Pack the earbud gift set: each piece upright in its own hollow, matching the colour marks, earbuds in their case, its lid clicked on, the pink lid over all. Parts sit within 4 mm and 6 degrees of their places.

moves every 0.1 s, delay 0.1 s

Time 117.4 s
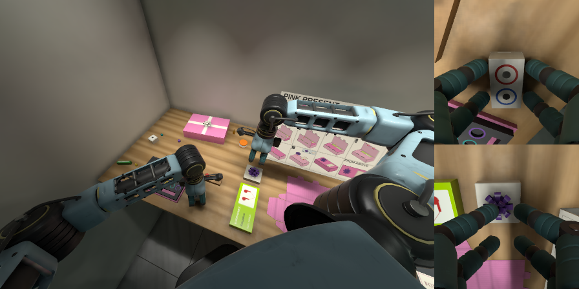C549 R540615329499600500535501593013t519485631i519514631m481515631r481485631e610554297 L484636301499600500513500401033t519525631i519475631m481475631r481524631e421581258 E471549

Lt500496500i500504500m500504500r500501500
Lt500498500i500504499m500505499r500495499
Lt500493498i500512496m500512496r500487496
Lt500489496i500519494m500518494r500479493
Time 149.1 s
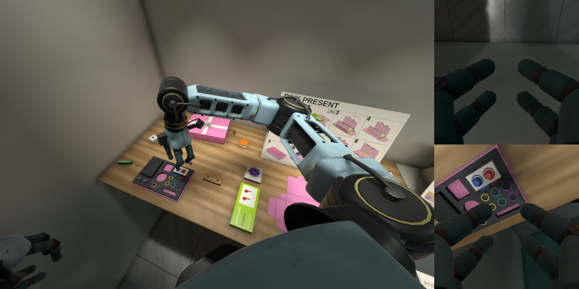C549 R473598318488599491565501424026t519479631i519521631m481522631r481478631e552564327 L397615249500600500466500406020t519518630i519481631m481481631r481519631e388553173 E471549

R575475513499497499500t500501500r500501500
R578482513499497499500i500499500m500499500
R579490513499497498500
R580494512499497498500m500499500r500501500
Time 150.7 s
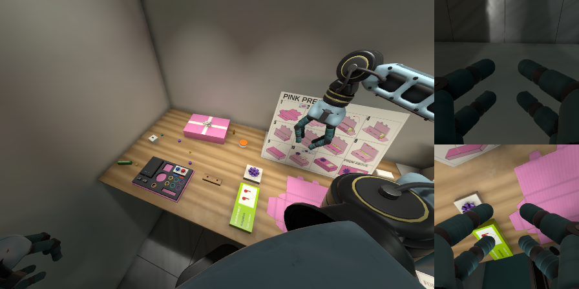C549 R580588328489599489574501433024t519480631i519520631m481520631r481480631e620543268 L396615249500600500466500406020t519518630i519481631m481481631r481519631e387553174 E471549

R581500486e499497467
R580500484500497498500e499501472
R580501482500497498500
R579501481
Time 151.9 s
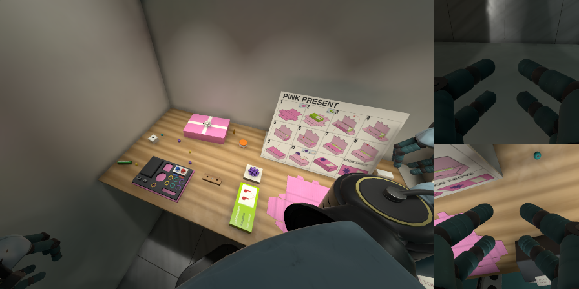C549 R658602312489599488580501439024t519480631i519520631m481520631r481480631e620545255 L396615249500600500466500406020t519518630i519481631m481481631r481519631e387553174 E471549

R531566491500498498500
R520563494e501526517 Le500500501
R511550497
R505534498
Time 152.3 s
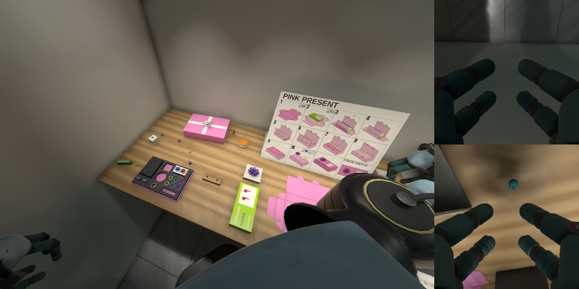C549 R668624310489599487581501441024t519480631i519520631m481520631r481480631e621553263 L396615249500600500466500406020t519518630i519481631m481481631r481519631e386553174 E471549

R502518499500499498500
hold
hold
hold
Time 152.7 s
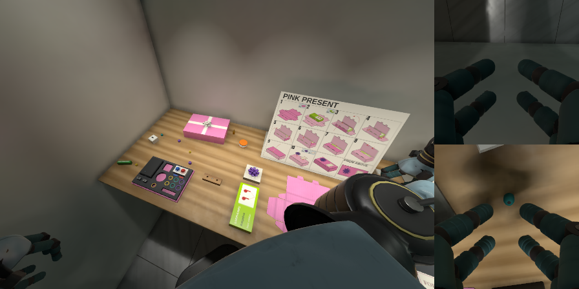C549 R669631309491599487581500441024t519480631i519520631m481520631r481480631e621557265 L396615249500600500466500406020t519518630i519481631m481481631r481519631e387553174 E471549

hold
hold
R499500499
hold
hold
R499499499
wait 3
R499504497
R499509495501500500500
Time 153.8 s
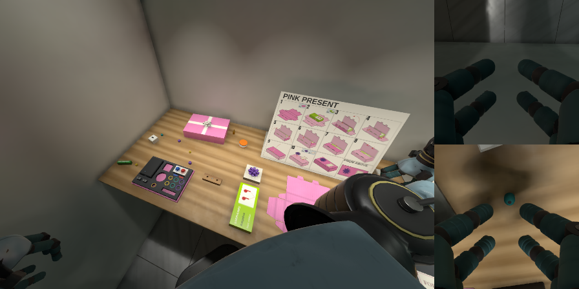C549 R669631309491599487581500442024t519480631i519520631m481520631r481480631e621556264 L396615249500600500466500406020t519518630i519481631m481481631r481519631e387553174 E471549

R500513494
R500515495
R500513497
R500510499
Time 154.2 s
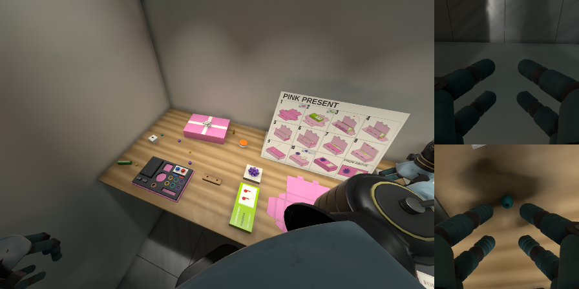C549 R669635308491599488581500441024t519480631i519520631m481520631r481480631e621558264 L396615249500600500466500406020t519518630i519481631m481481631r481519631e387553174 E471549

hold
hold
hold
R499501499t500506500i500495500m500495500r500505500
hold
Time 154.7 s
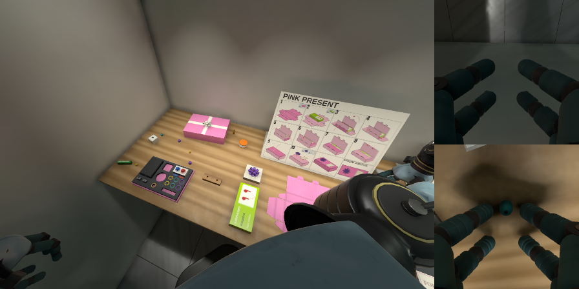C549 R669637308491599488581500441024t519480631i519520631m481520631r481480631e621559264 L396615249500600500466500406020t519518630i519481631m481481631r481519631e387553174 E471549

Rt500506500i500495500m500495500r500505500
R500501499t500506500i500495500m500495500r500505500
Rt500506500i500495500m500495500r500505500
Rt500506500i500495500m500495500r500505500
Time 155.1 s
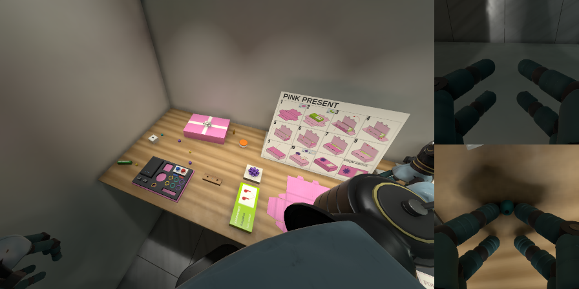C549 R669638308491599488581500442013t519486632i519515631m481515631r481485631e621559264 L396615249500600500466500406020t519518630i519481631m481481631r481519631e387553174 E471549

Rt500501499i500499500m500495500r500505500
Ri500500499m500495500r500505500
Rm500495500r500505500
Rt500503499i500497499m500498499r500501499
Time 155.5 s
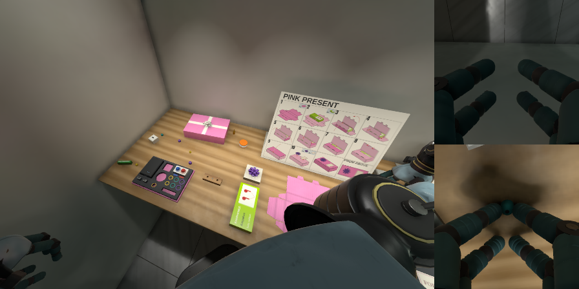C549 R669638308491599489581500442009t519488632i519513631m481509631r481491631e621559264 L396615249500600500466500406020t519518630i519481631m481481631r481519631e387553174 E471549

Rt500506498i500492497m500495497r500505497
Rt500507498i500490497m500493496r500507496
R500497500
R500493500
R500489500
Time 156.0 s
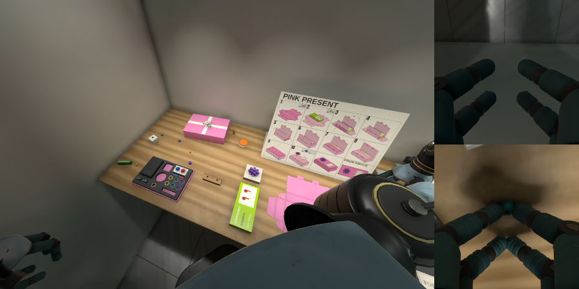C549 R669638308491599488581500442007t519489631i519512631m481506630r481494630e621559264 L396615249500600500466500406020t519518630i519481631m481481631r481519631e387553174 E471549

R499486499
R499485499
R499486499
R500490499
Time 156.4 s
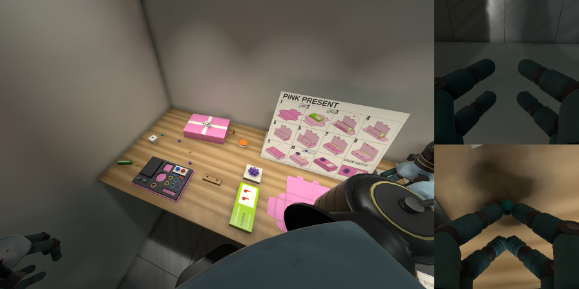C549 R669634308492599488581500442007t519489631i519512631m481506630r481494630e621557263 L396615249500600500466500406020t519518630i519481631m481481631r481519631e387553174 E471549

R500495499
hold
hold
R499492500
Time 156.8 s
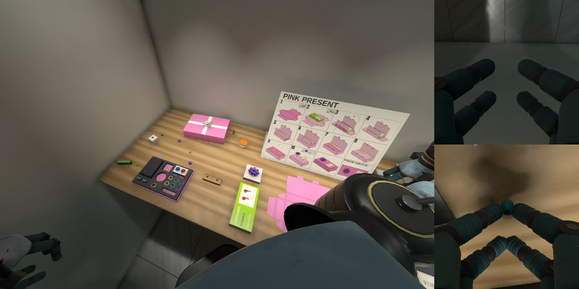C549 R669631308491599488581500442007t519489631i519512631m481506630r481494630e621556263 L396615249500600500466500406020t519518630i519481631m481481631r481519631e386553174 E471549

R498482500
R495464500500499500500e500488489
R491449501e500483486
R482437503e499477482
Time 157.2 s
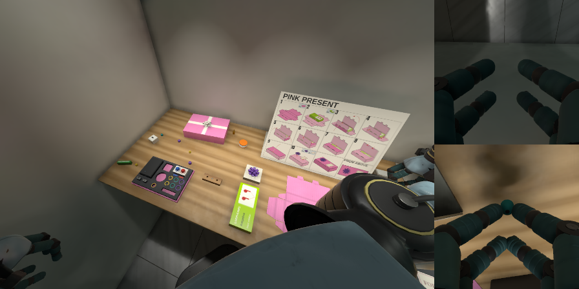C549 R668624308492599488581500442007t519489631i519512631m481506630r481494630e621554261 L396615249500600499466500406020t519518630i519481631m481481631r481519631e386553174 E471549

R472432506500499500500e498475481
R459435509500498501500e496477479
R448442512499498501500
R438454514499498501500
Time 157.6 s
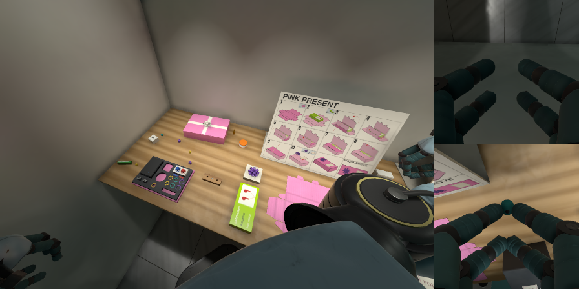C549 R658602311493599489582500443007t519489631i519512631m481506630r481494630e620546254 L396615249500600499466500406020t519518630i519481631m481481631r481519631e386553174 E471549

R432464516499498501500
R427474517500498502500
R425482518500498502500e500498501
R423489518500498502500e501500506
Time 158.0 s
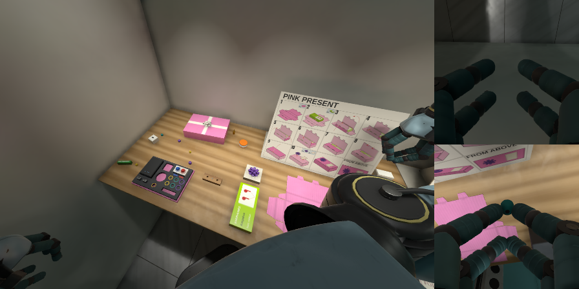C549 R638590315493599488584499445007t519489631i519512631m481506630r481494630e619540249 L396615249500600499466500406020t519518630i519481631m481481631r481519631e387553174 E471549

R422494518499497502500e503504513
R421498517499497502500
R420499516500497502500
R420500514
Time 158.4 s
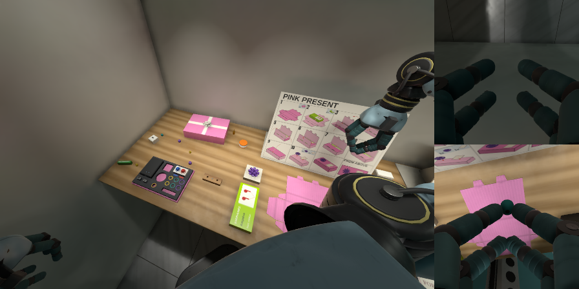C549 R608588322494599487586499448007t519489631i519512631m481506630r481494630e620541253 L396615249500600499466500406020t519518630i519481631m481481631r481519631e387553174 E471549

R420500512500498502500
R420500510500497501500
R420500508500497502500e497510549
R419500505500497502500
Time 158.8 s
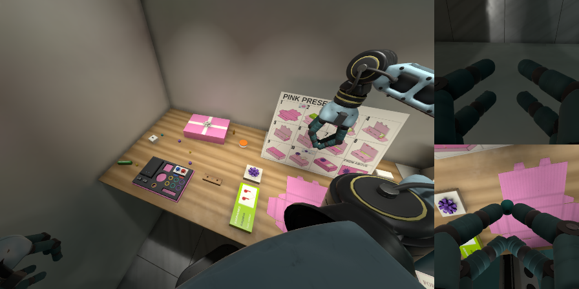C549 R581588326494599487587499451007t519489631i519512631m481506630r481494630e620541264 L396615249500600499466500406020t519518630i519481631m481481631r481519631e387553174 E471549

R419500503500497502500
R419500500500497501500
R419499498500497501500
R419499496
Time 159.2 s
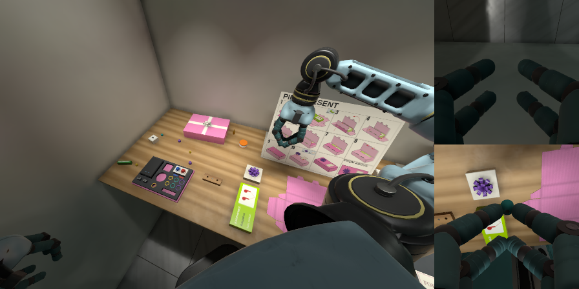C549 R554587327495599487589499454007t519489631i519512631m481506630r481494630e616546284 L396615249500600499466500406020t519518630i519481631m481481631r481519631e387553174 E471549

R419499494500498502500
R420500492500497502500
R420500489e436522558
R420500487500497501500e430516551
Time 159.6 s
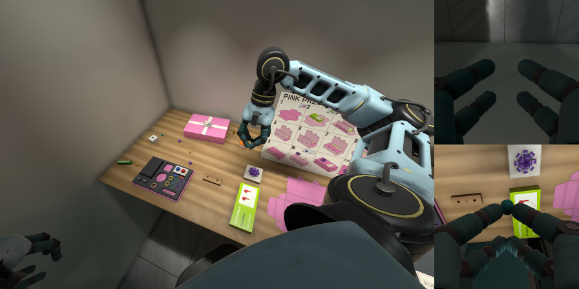C549 R526587325494599486590499457007t519489631i519512631m481506630r481494630e602555308 L397615249500600499466500406020t519518630i519481631m481481631r481519631e387553174 E471549

R420501485500497501500e430505542
R421504485e430502533
R422509484501498501500e431496525
R424517485501498501500e432494518
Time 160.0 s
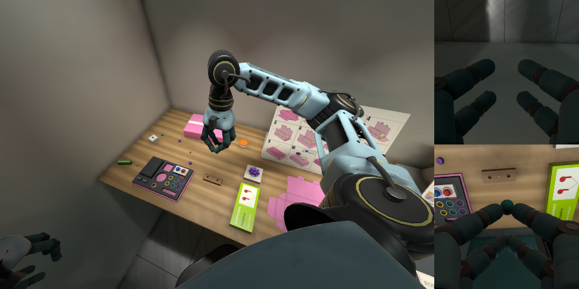C549 R500588321495599486592499460007t519489631i519512631m481506630r481494630e578559323 L397615249500600499466500406020t519518630i519481631m481481631r481519631e387553174 E471549

R426524485501498501500
R431534487501498502500
R437543487501498502500
R448555489
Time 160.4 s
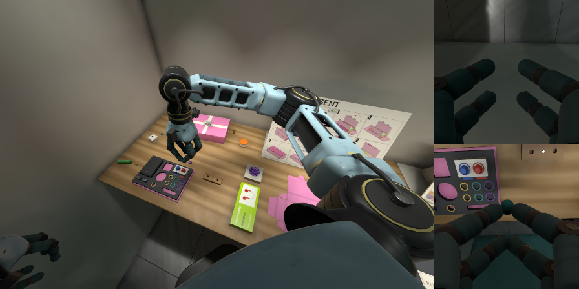C549 R475596316496599486593498462007t519489631i519512631m481506630r481494630e554557328 L397614249500600500466500406020t519518630i519481631m481481631r481519631e388553173 E471549

R458564491501498502500
R471567494
R482565496
R492552498501499502500
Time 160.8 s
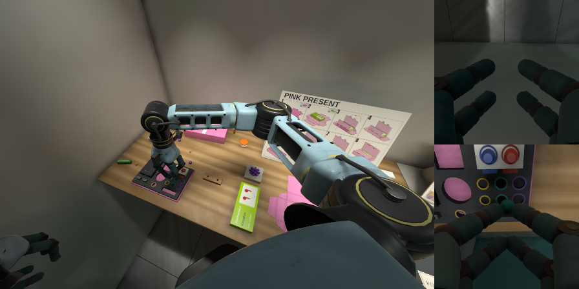C549 R461615313496599485593498464007t519489631i519512631m481506630r481494630e540566326 L397614249500600500466500406020t519518630i519481631m481481631r481519631e388553173 E471549

R497536499
R500519499
R501508499
hold
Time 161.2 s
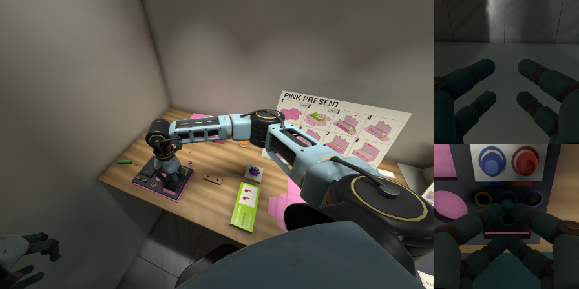C549 R459630313495599486594500465007t519489631i519512631m481506630r481494630e538572324 L397614249500600500466500406020t519518630i519481631m481481631r481519631e388553173 E471549

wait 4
R502500500
hold
hold
hold
R502501499
R502502498
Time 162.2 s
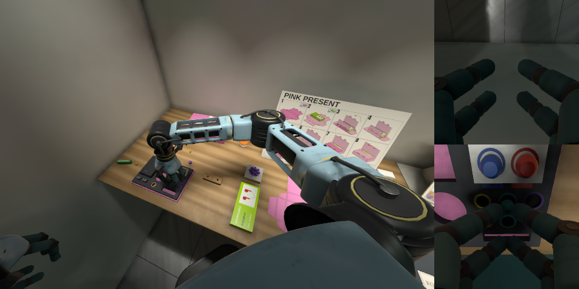C549 R459630313495599486594500465007t519489631i519512631m481506630r481494630e539572324 L397614249500600500466500406020t519518630i519481631m481481631r481519631e388553173 E471549

R503504498
R502504499
R502504499
R501503500
